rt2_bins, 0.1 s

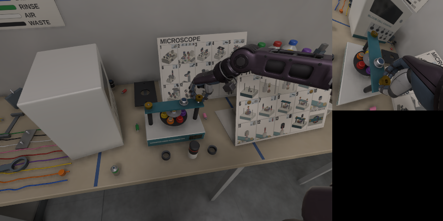R 511 -221 173, 0 0 -100, 69 73 0, 21, tips 13 22 104, 20 55 105, 5 56 105, -8 35 47, -18 35 43. Base. Head -12 48. Camera 128 -19 565, 65 -14 -74, -21 -98 0

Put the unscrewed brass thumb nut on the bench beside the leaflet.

0 128 128 130 128 128 128 236 128 128 128 128 128 128 128 128 128 128 128 128 128 128 128 128 128 128 128 128
